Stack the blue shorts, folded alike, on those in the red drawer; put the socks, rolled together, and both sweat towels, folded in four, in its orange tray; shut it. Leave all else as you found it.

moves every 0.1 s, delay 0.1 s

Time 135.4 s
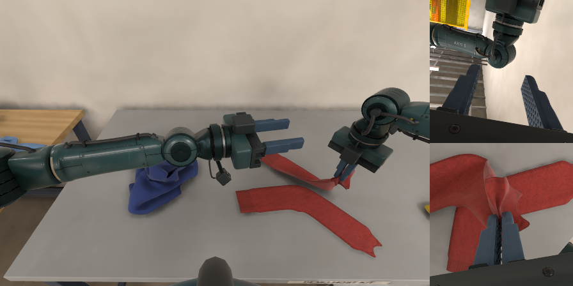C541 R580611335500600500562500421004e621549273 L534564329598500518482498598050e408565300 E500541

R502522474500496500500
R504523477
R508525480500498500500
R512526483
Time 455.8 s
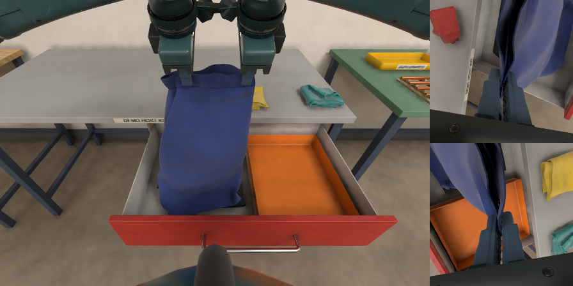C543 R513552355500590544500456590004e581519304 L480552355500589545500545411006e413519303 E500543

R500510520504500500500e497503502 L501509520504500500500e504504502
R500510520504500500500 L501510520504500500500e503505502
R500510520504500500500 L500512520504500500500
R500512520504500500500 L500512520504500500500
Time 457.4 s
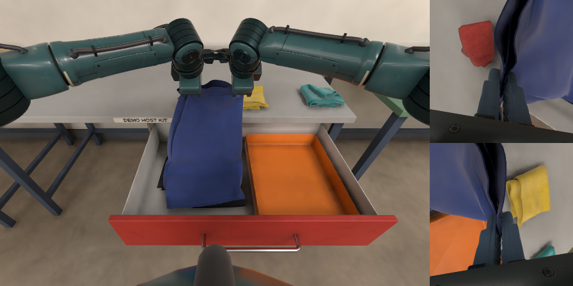C543 R513578389500578563499437578004e572535309 L479577389499577563500563423006e422535309 E500543

R500517514504500500500 L500517514504500500500
R500516514504500500500 L500517514503500500500e506508501
R500516514504500500500 L500516514503500499500e507508502
R500516513503500500500 L500516513504500500500e507508502
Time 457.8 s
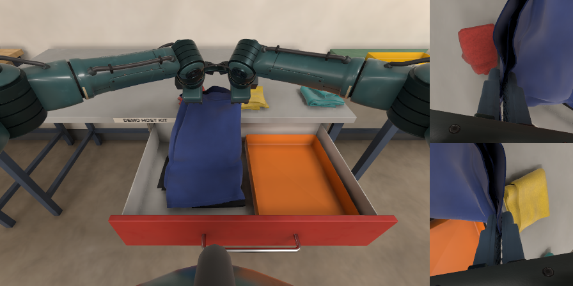C543 R513585395499574567500433574004e569540310 L479585395499574567500567426006e425540309 E500543

R500516513503500500500 L500516513504500500500
R500515512504500500500 L501514512503500500500
R500509506 L500509506
R500502502 L500503501
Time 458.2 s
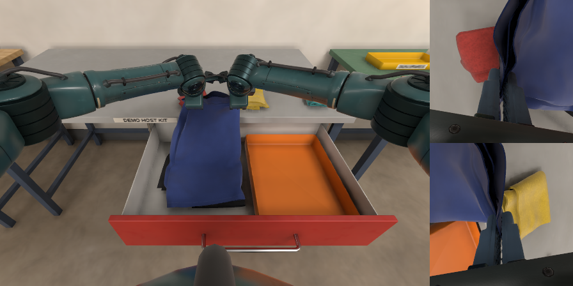C543 R513592401499571570499430571004e567544311 L480592400499571570500570429006e428543310 E500543

hold
hold
hold
hold
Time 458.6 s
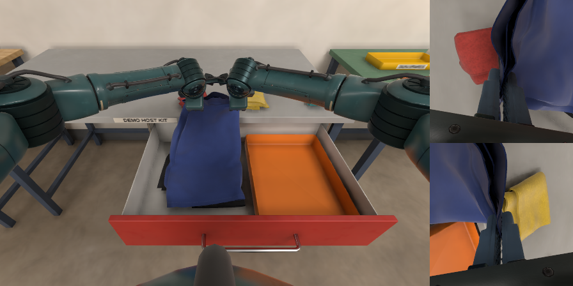C543 R512592401499571570499430571004e566544311 L479592401499571570500570429006e428543310 E500543

L500499500
hold
hold
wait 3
R500489495499500500500 L500489495499500500500
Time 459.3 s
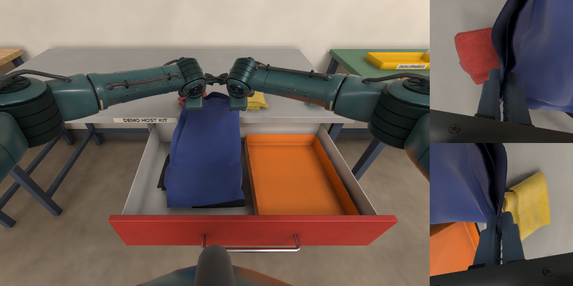C543 R512592401499571570500430571004e566544311 L479592401499571570500570429006e428543310 E500543

R500479490497500500500 L500479491497500500500
R501475488496500500500 L500475489496500500500
R500477489495500500500 L500477489495500500500
R500478490495500500500e502483499 L500478490495500500500
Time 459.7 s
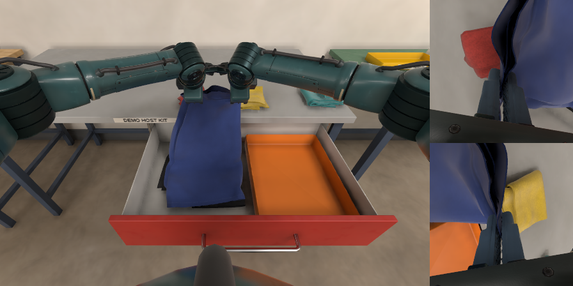C543 R512583396499575566500434575004e569538310 L479582396499575566500566425006e425538309 E500543

R500478489495500499500 L500478490495500500500
R500479490496500499500 L500479490496500500500
R500480491496500500500 L500481491496500500500
R500482491496501500500 L500481492496500499500
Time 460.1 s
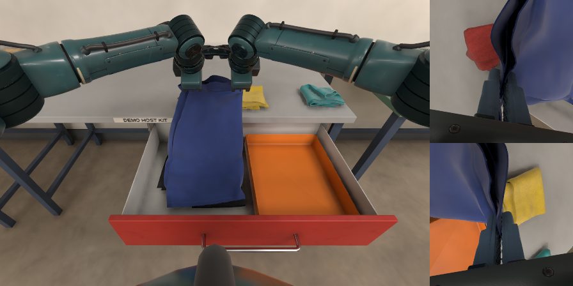C543 R513573392500580560499440580004e570532310 L479573392499580561501561420006e424533309 E500543

R500482491497500500500 L500482491497500500500
R500483491497500500500 L500482491497500500500
R501484492497500500500 L500483492e498489498
R500484492498500500500 L500484493498500500500e499488498
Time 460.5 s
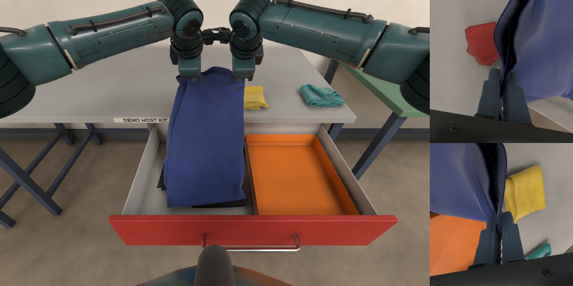C543 R513566388500582557499443582004e570528309 L480565388500582557501557418006e424528308 E500543

R500485492498500500500 L500485492497500501500
R500485492497500500500 L500485492
R500486493 L500485493498500500500
R499486493498500500500 L500486493497500500500
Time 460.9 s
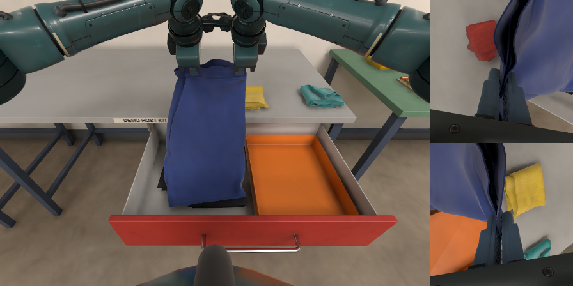C543 R513559384500584554499446584004e571525308 L480559385500584554501554416006e424525308 E500543

R500487493497500500500 L499487493497500500500
R500488493497500500500 L500488493498500500500
R500490494498500500500 L500490494498500500500
R500494497 L500494496
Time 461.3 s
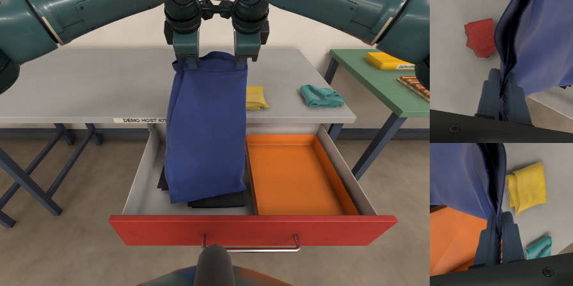C543 R513554382500586551499449586004e570522308 L480554382500586551501551414006e424522307 E500543

R500498499499500500500
L500499500
hold
hold
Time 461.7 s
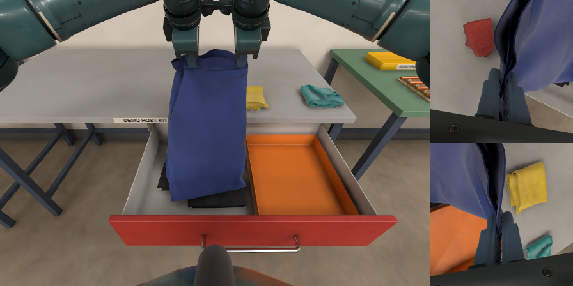C543 R513554381500587550499450587004e570522308 L480553381500586550501550414006e424522307 E500543

hold
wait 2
R500488496499498500500 L500489495499498500500
R500478492497496500500 L500478489497496500500
R500474490497496500500 L500474486497496500500
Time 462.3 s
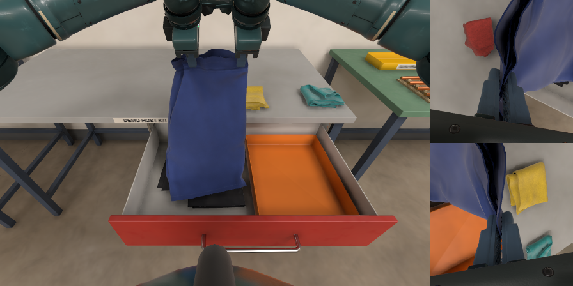C543 R513550380499587549498451587004e570520307 L480550380499587549503549413006e425519306 E500543

R499477491497496499500 L500477486497496500500
R499480493497495499500 L499480487497495500500
R500481493497495500500e498488496 L500481487497495500500e505485495
R501484493497495500500 L500484487497495501500
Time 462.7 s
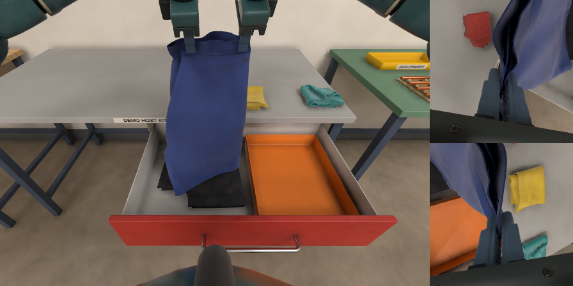C543 R512541376496589545491455589004e569515306 L480540374496589545509545411006e427513305 E500543

R500487494497495500500 L500487487497495501500
R499491496497493499500 L501490487497493499500
R500492496497491499500 L501492486497491499500
R500492496497491499500 L502493485497491500500
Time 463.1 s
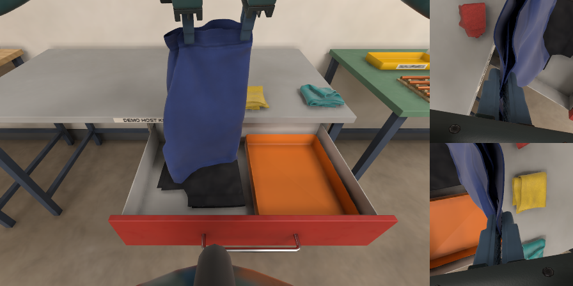C543 R512535374492592539480460589004e568513305 L480535367492591540520541411006e428510304 E500543

R501493496497491499500 L503493485497491500500
R500495496497490499500 L503494486497491499500
R500495497498490499500 L503495487497490499500
R499496498498491499500 L504496487497490499500e507490496
